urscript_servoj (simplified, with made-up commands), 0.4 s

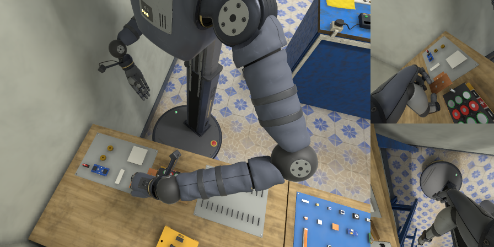R joints -45 9 0 122 39 -75 95, 175 -112 71, 9 92 -37, -8 -36 -93, 96, tips 15 -12 123, 21 106 124, 4 106 125, -13 107 122, -28 104 102. L joints 26 55 -58 100 75 -40 -36, 436 210 101, 0 0 -100, -44 90 0, 15, tips 17 -26 106, 17 -67 108, 6 -44 69, -10 -41 61, -21 -40 55. Torso joints 875. Base. Camera 424 392 847, -31 -30 -90, -68 73 -1
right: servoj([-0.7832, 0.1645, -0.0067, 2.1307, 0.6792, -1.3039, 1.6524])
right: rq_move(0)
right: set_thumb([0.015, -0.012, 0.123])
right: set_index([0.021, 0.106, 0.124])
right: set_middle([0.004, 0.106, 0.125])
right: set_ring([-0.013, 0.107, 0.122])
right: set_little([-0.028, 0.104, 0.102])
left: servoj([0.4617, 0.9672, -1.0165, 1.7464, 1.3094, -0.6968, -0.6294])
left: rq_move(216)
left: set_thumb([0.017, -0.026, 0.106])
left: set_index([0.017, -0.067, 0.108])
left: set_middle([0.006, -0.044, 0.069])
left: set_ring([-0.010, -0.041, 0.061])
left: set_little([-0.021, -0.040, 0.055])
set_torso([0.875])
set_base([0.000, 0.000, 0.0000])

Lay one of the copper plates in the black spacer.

right: servoj([-0.7811, 0.1650, -0.0061, 2.1296, 0.6797, -1.3054, 1.6534])
left: servoj([0.2936, 1.1708, -0.9794, 1.7668, 1.5808, -0.5610, -0.9332])
left: rq_move(255)
left: set_thumb([0.017, -0.029, 0.105])
left: set_index([0.017, -0.064, 0.106])
set_base([0.000, 0.000, 0.0002])
